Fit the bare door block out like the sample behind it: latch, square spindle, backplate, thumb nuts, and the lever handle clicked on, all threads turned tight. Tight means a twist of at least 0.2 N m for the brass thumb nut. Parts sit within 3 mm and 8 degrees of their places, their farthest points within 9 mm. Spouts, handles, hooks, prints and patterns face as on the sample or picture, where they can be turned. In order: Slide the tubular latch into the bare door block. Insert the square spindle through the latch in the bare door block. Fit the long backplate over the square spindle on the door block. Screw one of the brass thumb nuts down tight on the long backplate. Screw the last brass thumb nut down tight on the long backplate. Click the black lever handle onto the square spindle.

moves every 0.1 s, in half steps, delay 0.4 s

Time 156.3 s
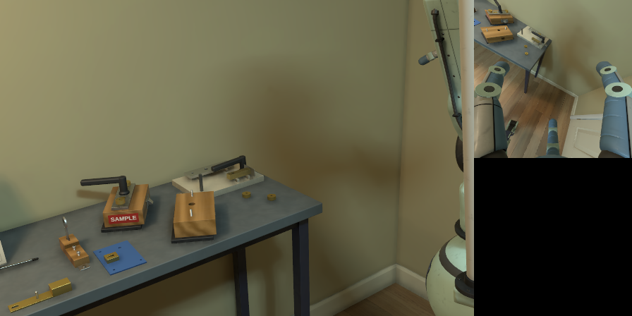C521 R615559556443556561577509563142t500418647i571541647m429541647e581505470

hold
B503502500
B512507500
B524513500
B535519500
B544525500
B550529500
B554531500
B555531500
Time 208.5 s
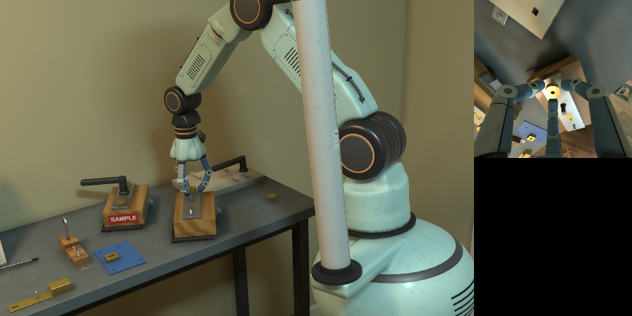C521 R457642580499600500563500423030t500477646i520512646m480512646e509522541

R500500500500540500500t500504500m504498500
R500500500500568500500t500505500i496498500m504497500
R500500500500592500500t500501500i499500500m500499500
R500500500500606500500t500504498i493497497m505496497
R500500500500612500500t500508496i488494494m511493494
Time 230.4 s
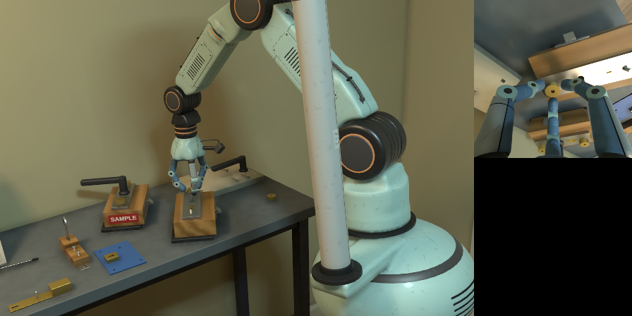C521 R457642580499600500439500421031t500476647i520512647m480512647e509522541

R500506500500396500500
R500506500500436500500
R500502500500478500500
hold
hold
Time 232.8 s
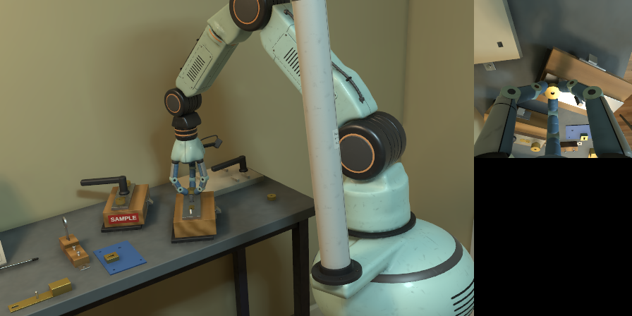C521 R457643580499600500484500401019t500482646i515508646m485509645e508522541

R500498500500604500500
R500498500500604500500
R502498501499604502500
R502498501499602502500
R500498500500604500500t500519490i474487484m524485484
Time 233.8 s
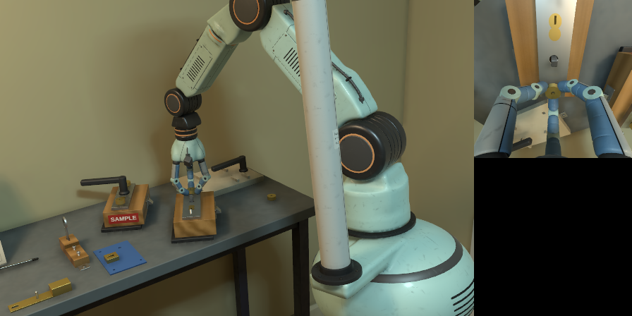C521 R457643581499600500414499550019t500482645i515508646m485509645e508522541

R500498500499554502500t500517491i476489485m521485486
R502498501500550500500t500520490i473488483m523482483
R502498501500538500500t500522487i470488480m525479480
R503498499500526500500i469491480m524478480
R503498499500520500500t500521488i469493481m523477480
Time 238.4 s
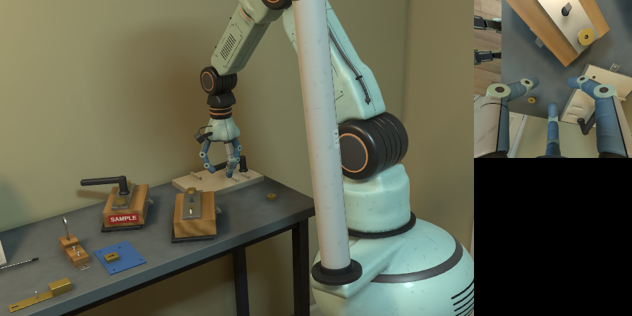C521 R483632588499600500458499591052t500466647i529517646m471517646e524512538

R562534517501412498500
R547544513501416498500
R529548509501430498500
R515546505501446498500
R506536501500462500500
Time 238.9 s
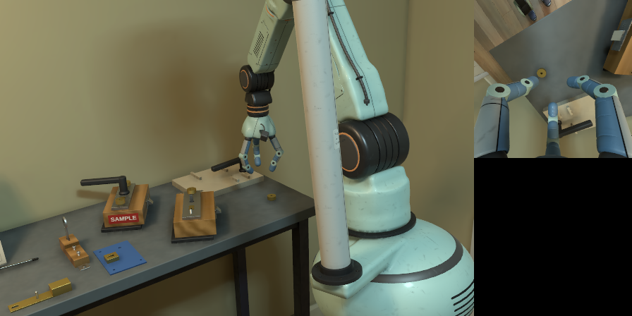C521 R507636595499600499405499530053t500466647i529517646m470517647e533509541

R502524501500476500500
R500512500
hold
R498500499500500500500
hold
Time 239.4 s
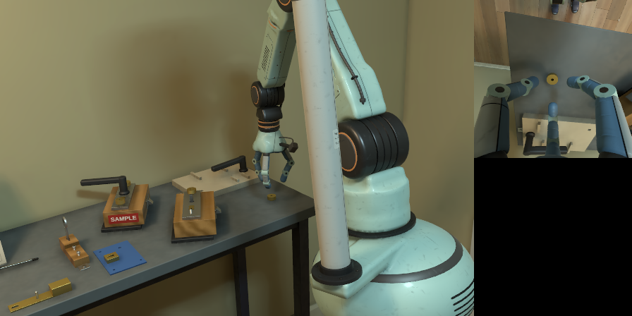C521 R513647597499600499403499478053t500466647i529517646m470517647e533514549

R500502500t500505500i496498500m505497500
R500510500
R499522502t500505500i496497500m505497500
R498536504502498501500t500505500i496497500m505497500
R499544502t500505500i496497500m505497500
R500540500t500505500i496498500m505497500
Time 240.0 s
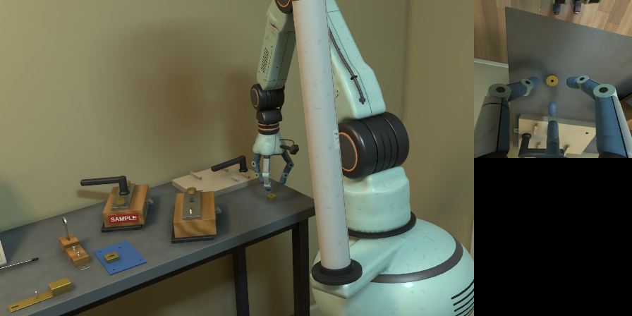C521 R513648597500600499403500475048t500468647i528516646m472516647e532515550

R500528500t500505500i496498500m505497500
R500514500t500505500i496498500m505497500
Rt500505500i496498500m505497500
Rt500505500i496498500m505497499
Rt500505500i496498500m506497499
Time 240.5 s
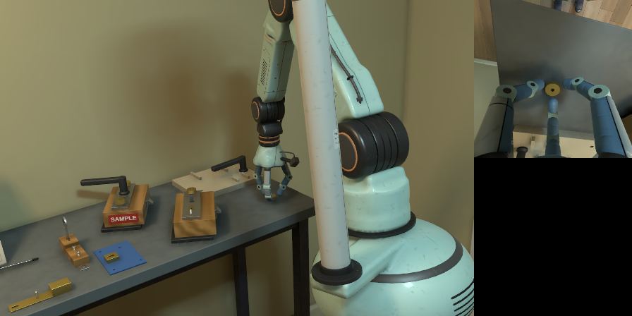C521 R512658597499600500403499474033t500476647i522513646m479512647e529520555

Rt500500499i496498500m501499499
Rt500502499i499499500m502498499
Rt500506497i494496497m507495496
Rt500511496i490494495m513493494
Rt500509496i491495495m511493494
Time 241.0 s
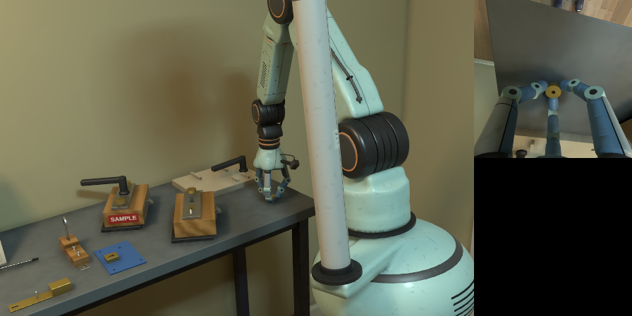C521 R512659597499600500403499474022t500481647i517510647m484510647e529521556

hold
R500498500m510493495
R500486500500498500500t500508497
R500470500500494500500
R500452500500480500500
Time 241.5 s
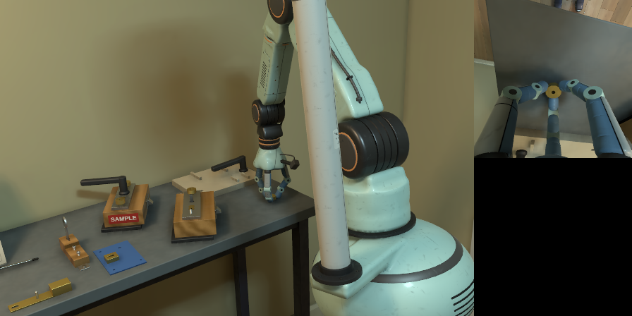C521 R512659597499600500403499474020t500482646i516509646m485509647e529521556

R498440499500464500500
R491426491500446500500
R478422481500432500500
R458430463500422500500t500510496i489494495m512492494
R438448448498416499500t500511495i488493494m513491493
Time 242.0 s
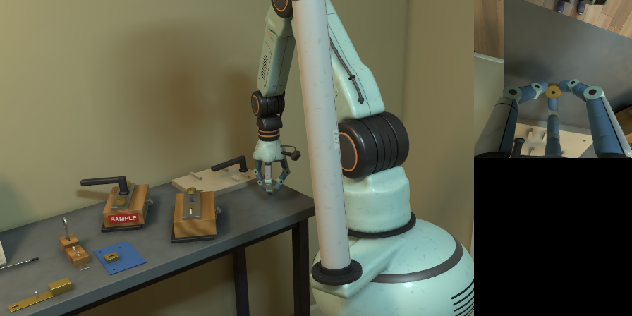C521 R512651597499600500407499464020t500482647i516509646m485509647e531517553

R421472433498416499500t500512495i487493493m514491492
R411490424500418500500
R407498420500422500500t500511495
R407500420500424500500
R405500419499422502500
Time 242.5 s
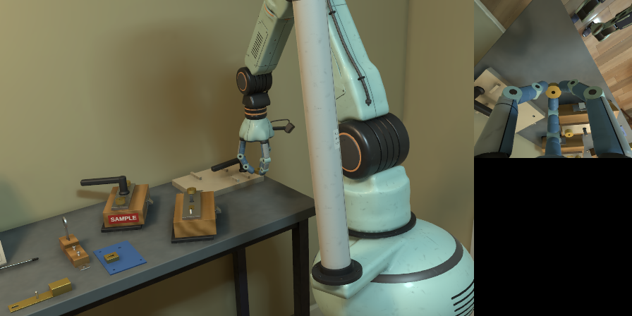C521 R502634588500600500450500413020t500482647i516509646m485509647e533508538

R407502420499422502500
R413504425497428501500
R422506434497434501500
R440512448499444502500
R456516462499454502500
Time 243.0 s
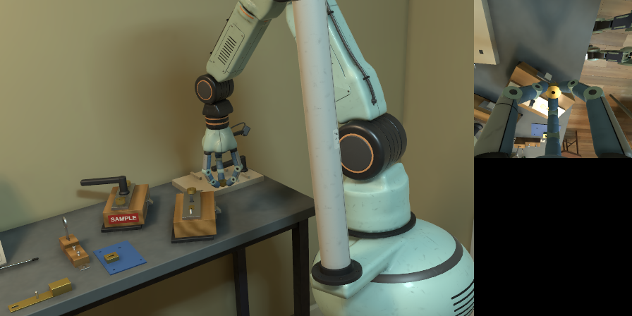C521 R477633566500600501523501403020t500483647i516510646m485509647e525507529

R471518476499466502500t500509496i490494495m512492494
R485516489499480502500t500508497i492495496m510493495
R495510496499490502500
R500504500
hold
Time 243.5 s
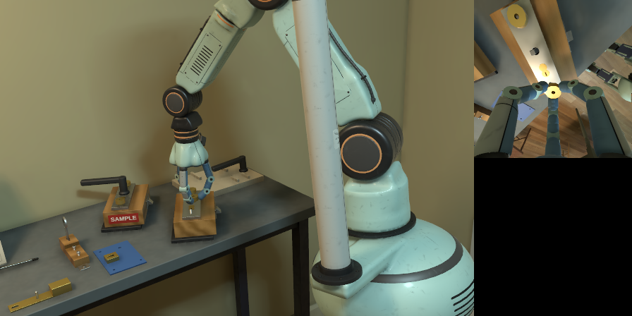C521 R460636551500600500570500428020t500483647i516510646m485509647e516511525

hold
hold
R500504500
R500508500500502500500
R498512499
R498512499
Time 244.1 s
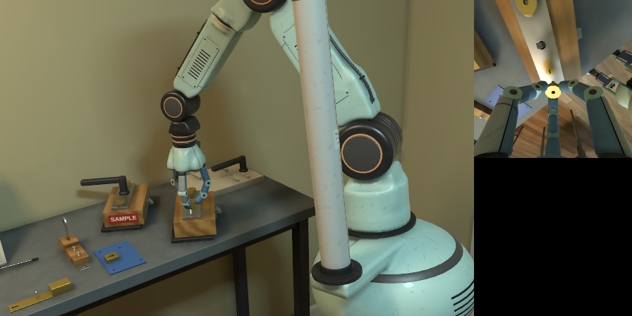C521 R459638550499600500574501433020t500482647i516510646m485509647e514512526

R500510500
R500510500
R500512500
hold
R500502500
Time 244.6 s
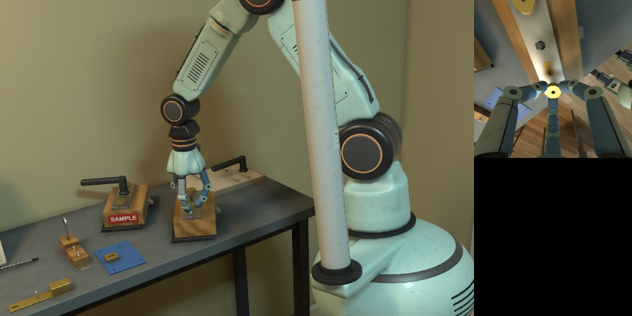C521 R459640550499600500574501433020t500482647i516509646m485509647e512513526

hold
R500500500
hold
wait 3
R500500500498524499500
R500500500498550499500
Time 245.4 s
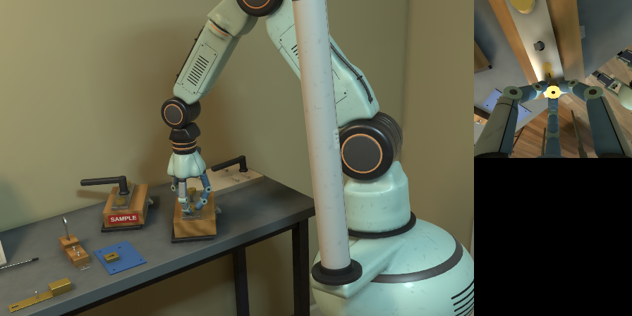C521 R459642550499600500574501433020t500482647i516510646m485509647e511514527

R500502500500578500500
R500502500500600500500
R500500500500612500500t500509496i491495496
R500500500498614499500t500510495i489495495m512492494
R501502498498614499500t500511494i488494494m513491492
R501502498500616500500t500512494i487494494m513490492
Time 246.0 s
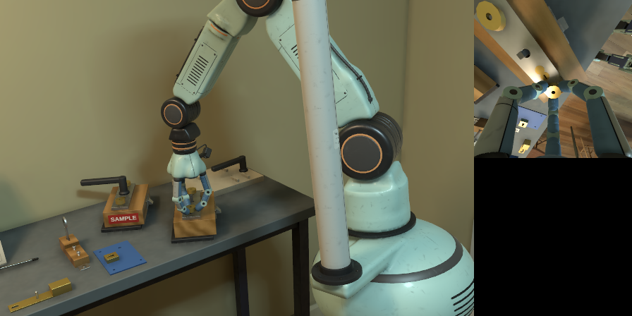C521 R459642550499600500538500408020t500482647i517509646m485509647e511514527

R501500498500612500500
R501500498498614499500
R500500500498616499500
R500500500500616500500
R501500498500614500500
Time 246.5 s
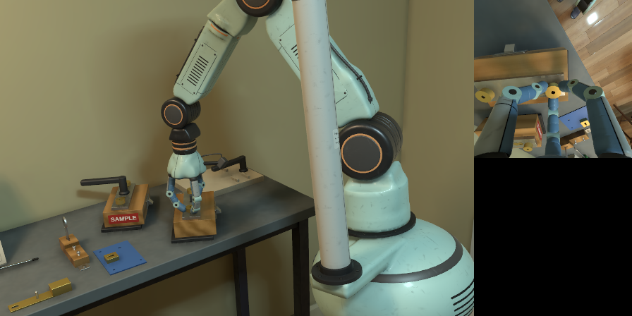C521 R459642550499600500438499422020t500482646i516509646m485509646e511514527

R501500498500614500500
R500500500498612499500
R500500500500612500500
R500500500500614500500
R498500499500614500500
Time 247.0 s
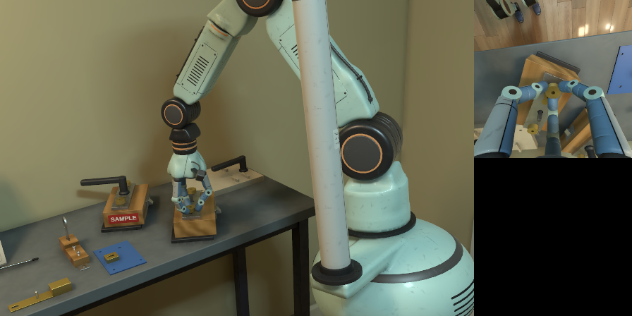C521 R459642550499600500401499517020t500482646i516510646m484509647e511514527

R500502500500614500500
R500500500499614502500
R500500500499612502500
R500502500500612500500
R500500500500614500500
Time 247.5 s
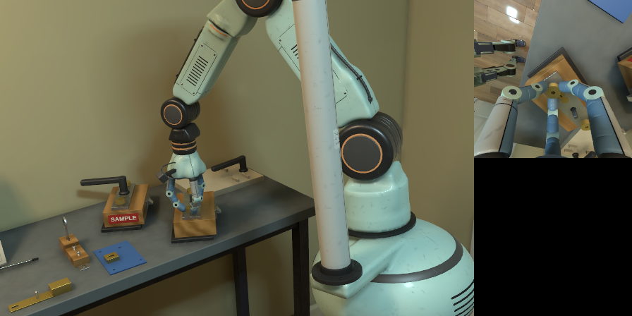C521 R459642550500600500467500594020t500482646i516510646m484509646e511514527

R500500500500616500500
R500502500500614500500
R500500500498614499500
R500500500498614499500i488493494m514492493
R502502501500606500500
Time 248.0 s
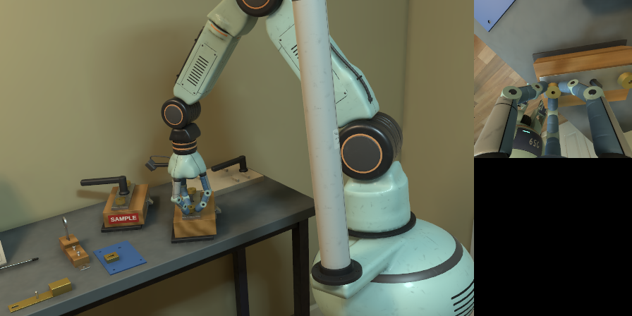C521 R459642550499600500566501575020t500482646i516509646m485509646e511514527

R502500501500566500500
R500500500500524500500
hold
hold
R502498501500494500500t500508497i492496497m509494496
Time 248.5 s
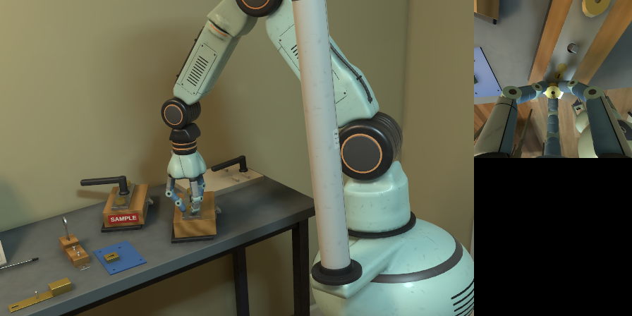C521 R459642550499600500599501485020t500482646i516509646m485509646e511514527

R502494501500484500500t500503499i497499499m503498499
R502496501500452500500t500499500i501500500m499501500
R500496500500420500500t500497500i503501500m498502500
R500498500500402500500t500497499i504501499m498503499
R500500500502392501500
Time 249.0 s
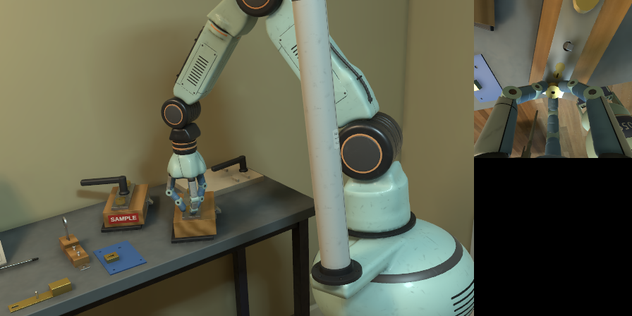C521 R459642550499600499599501484020t500482647i516509646m484509647e511514527

R500500500502390501500t500498500i501501500m498501500
R501500498500390500500
R500500500500388500500i500501501m498500500
R500500500500388500500
R500500500500390500500
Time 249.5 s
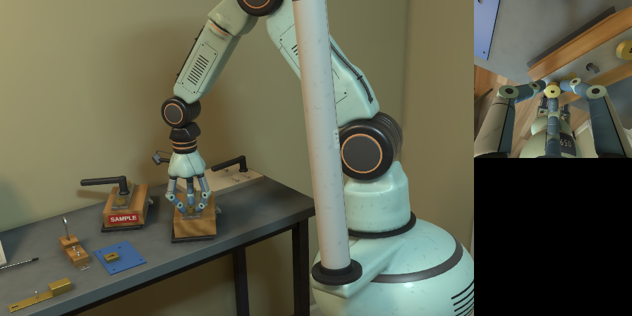C521 R459642550499600500579501561028t500478646i520511646m482512646e511513527

R500500500500388500500
R500500500500388500500
R500500500500388500500
R500500500500390500500
R500500500500388500500
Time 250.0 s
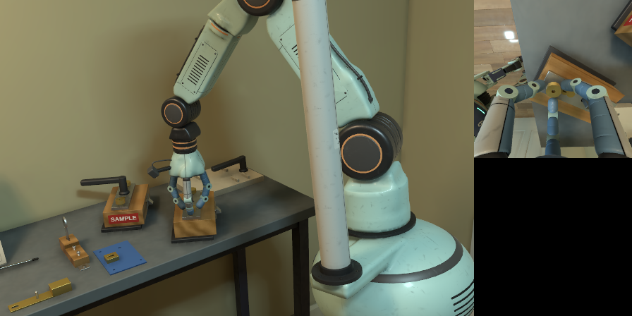C521 R459642550499600500488500599030t500477647i520512647m480512646e512513527

R500500500500388500500
R500500500500390500500
R500500500502388501500
R500500500502386501500
R500500500500388500500
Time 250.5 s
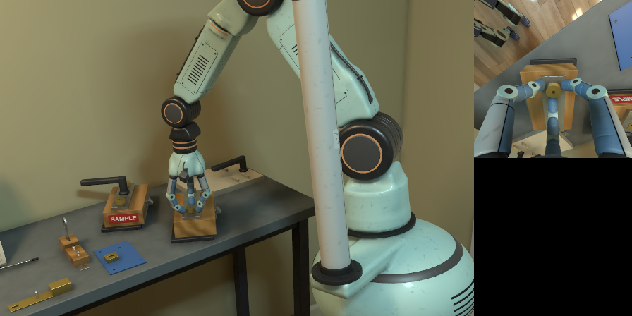C521 R459642550499600499408500539030t500477647i520512647m480512646e512513527

R500500500500390500500
R500500500500390500500
R500500500500388500500
R500500500500388500500
R500500500502390501500
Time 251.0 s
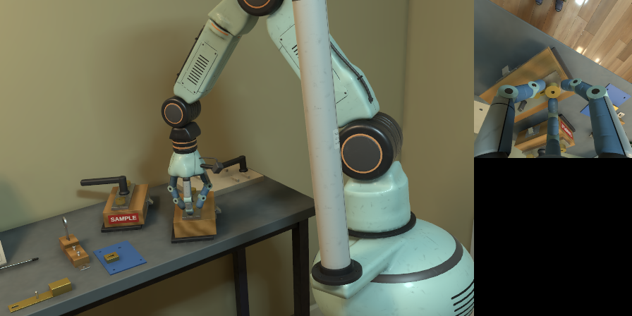C521 R459642550499600499420499440030t500477647i520512647m480512646e512513527

R500500500502390501500
R500500500500390500500
R500504500500388500500
R500506500500396500500
R500504500500434500500
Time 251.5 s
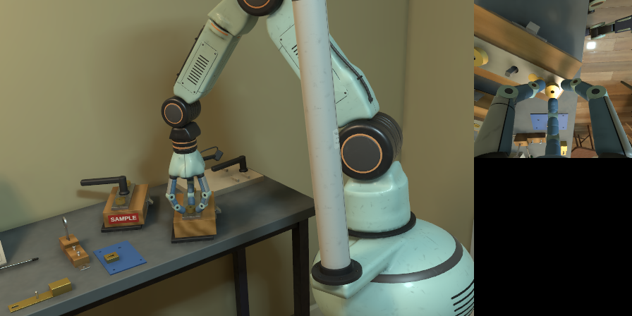C521 R459642550499600500511500401030t500477647i520512647m480512646e512513527

hold
hold
R500500500500500500500
hold
Rt500505500i496497500m504498500
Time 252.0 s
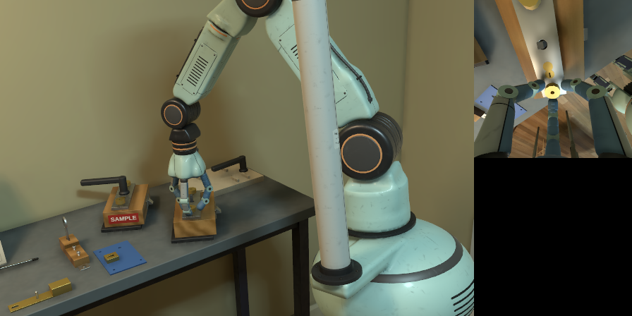C521 R459643550500600499580500440030t500477647i520512647m480512646e511514527

R500500500500504500500
R500500500500514500500t500505500i496497500m504498500
R500500500500540500500t500500499i495497500m504498500
R500500500500568500500t500500499i499500500m504497500
R500500500500592500500t500505498i495498498m503497498
R500500500500606500500t500510497i490496495m508495496
R500500500500612500500t500514495i485493492m512492492
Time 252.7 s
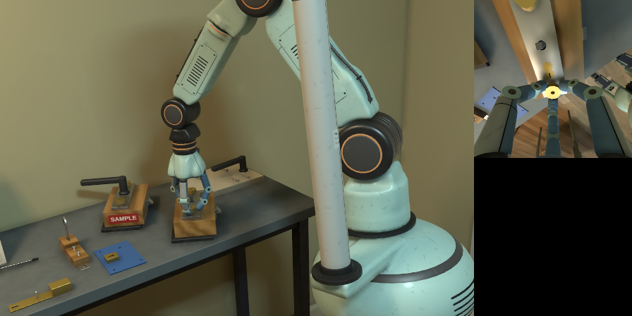C521 R459642550500600499575500433023t500480647i517509647m483510647e511514527

R500500500500612500500m513491492
R500500500500614500500
R500500500500612500500t500511495i486492493
R500500500498612499500
R500500500498614499500
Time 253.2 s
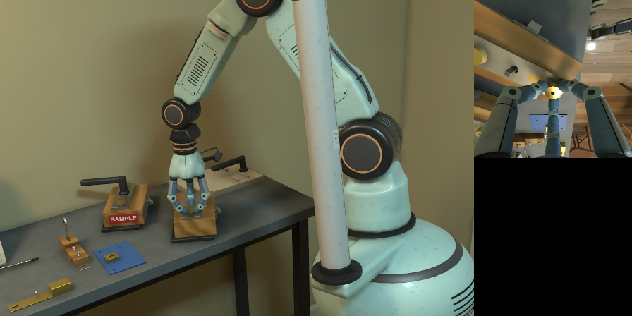C521 R459643550499600500493500400020t500482647i516509647m484510646e511514527

R500500500500614500500
R500500500500614500500
R500500500500614500500
R500500500500612500500
R500498500500612500500
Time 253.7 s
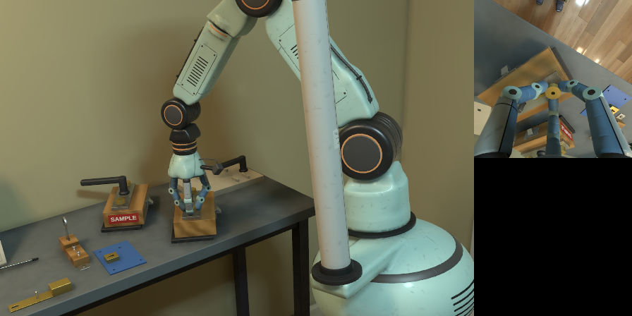C521 R459643550500600500410499457020t500482647i516509647m484510646e511514527

R500498500500612500500
R500500500500612500500
R502500501499612502500
R502498501499614502500
R502498501500616500500
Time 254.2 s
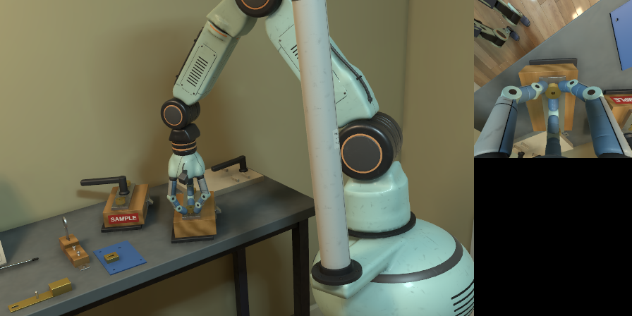C521 R459643550500600500418500558020t500482647i516509647m484510646e511514527

R500500500500612500500
R501500498500612500500
R503498499500612500500
R502498501498614499500i486492492m512490493
R500498500498614499500
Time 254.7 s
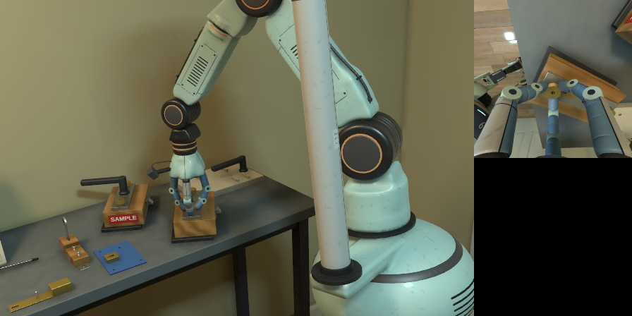C521 R459643550499600500510500599020t500482647i516509647m485510646e511514527

R501498498500612500500
R501498498500614500500
R501498498500606500500
R501498498501566498500
hold
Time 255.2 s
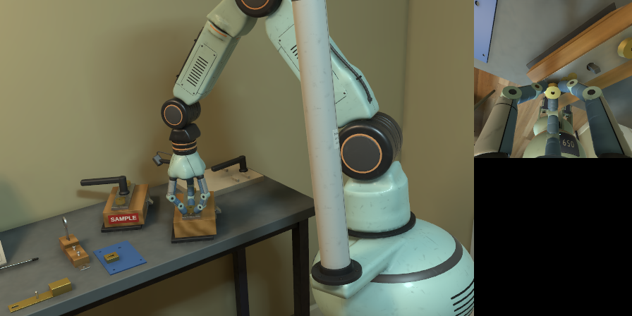C521 R459643550499600499591501540020t500482647i516509647m484509646e511514527

R500498500500504500500
hold
Rt500508496i490494494m509493495
R501496498500494500500t500503499i496498499m503498499
R501492498500482500500t500499500i501500500m499501500
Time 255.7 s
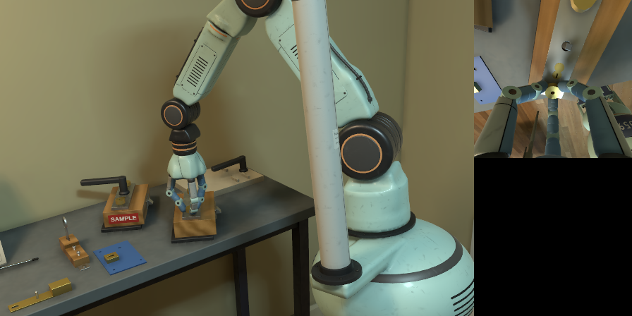C521 R459643550500600500598500480020t500482647i516509646m484509646e511514527

R500492500500452500500t500497500i503501500m497502500
R500496500500420500500t500496500i503502500m497502500
R500500500500400500500
R500500500500394500500i502501500
R500500500500390500500
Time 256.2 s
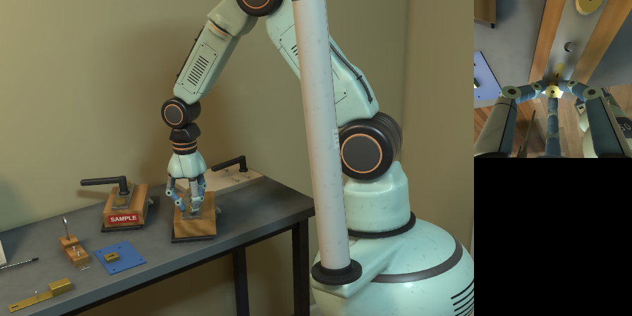C521 R459642550499600500600501490023t500480647i517510647m483509646e511514527

R500500500500388500500
R500500500500388500500i501501500m499501500
R500500500500388500500
R500500500500388500500
R500500500500388500500
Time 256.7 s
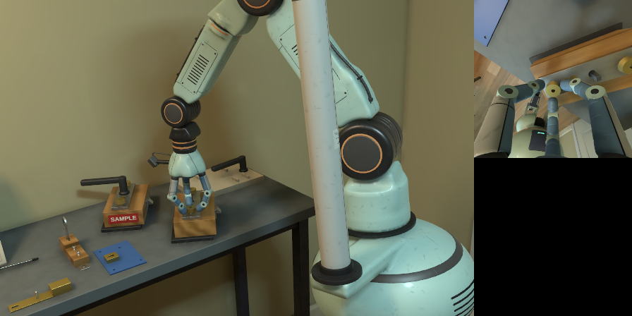C521 R459642550499600500566501575030t500477647i520511647m481511647e512513527

R500500500500388500500
R500500500500390500500
R500500500500388500500
R500500500500388500500
R500500500500386500500
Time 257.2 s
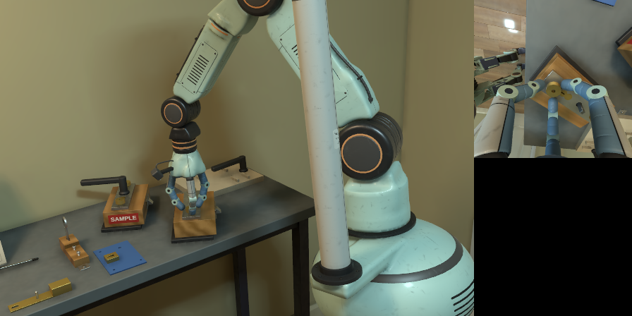C521 R459642550500600500467500594031t500476647i521512647m480512647e512513527

R500500500500390500500
R500500500500388500500
R500500500500386500500
R500500500500388500500
R500500500500388500500
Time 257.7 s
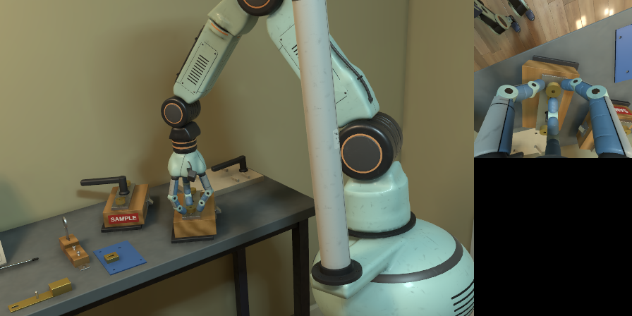C521 R459642550500600500402500519031t500476647i521512647m480512647e512513527

R500500500502390501500
R500500500502388501500
R500500500500388500500
R500500500500386500500
R500500500500388500500
